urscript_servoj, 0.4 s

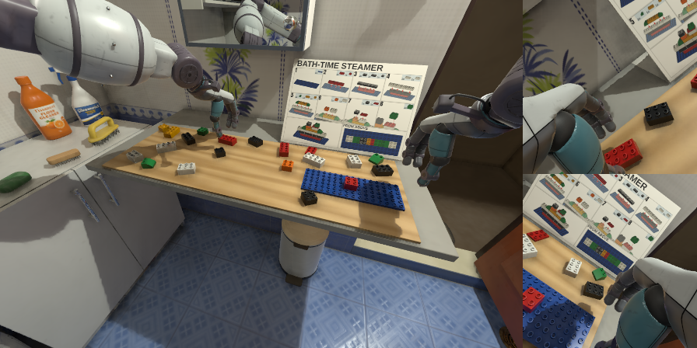R joints 128 65 -79 121 64 -81 60, 720 -272 101, 0 0 -100, 100 -7 0, 58, tips 21 19 153, 34 97 154, 9 97 154. L joints -18 138 41 90 98 -32 29, 905 277 71, 5 0 -100, -97 26 -4, 54, tips 22 -21 153, 34 -96 155, 9 -95 155. Torso joints 277. Base. Head 11 38. Camera 263 17 388, 77 16 -61, 20 -98 0
servoj([2.2255, 1.1277, -1.3868, 2.1097, 1.1236, -1.4192, 1.0555]) # right
rq_move(131) # right
set_thumb([0.021, 0.019, 0.153]) # right
set_index([0.034, 0.097, 0.154]) # right
set_middle([0.009, 0.097, 0.154]) # right
servoj([-0.3090, 2.4003, 0.7119, 1.5719, 1.7050, -0.5670, 0.5125]) # left
rq_move(139) # left
set_thumb([0.022, -0.021, 0.153]) # left
set_index([0.034, -0.096, 0.155]) # left
set_middle([0.009, -0.095, 0.155]) # left
set_torso([0.277])
set_base([0.000, 0.000, 0.0000])
set_head([0.1976, 0.6602])

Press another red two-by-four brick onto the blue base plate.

servoj([2.2181, 1.0113, -1.4044, 1.9865, 1.2499, -1.2148, 0.6994]) # right
set_middle([0.010, 0.097, 0.155]) # right
rq_move(138) # left
set_thumb([0.022, -0.020, 0.153]) # left
set_index([0.034, -0.095, 0.155]) # left
set_base([0.000, 0.000, -0.0002])
